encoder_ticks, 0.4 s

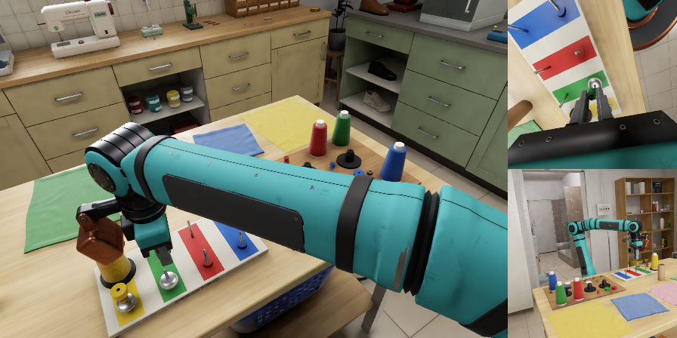R joints -15 -19 114 -1 84 -50, 449 103 105, 0 -1 -100, -91 42 -1, 15. Camera 68 211 579, 58 -53 -63, -71 -71 -6
1876,1832,3350,2042,3008,1477,15

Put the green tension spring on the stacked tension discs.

1860,1838,3362,2047,2989,1490,9
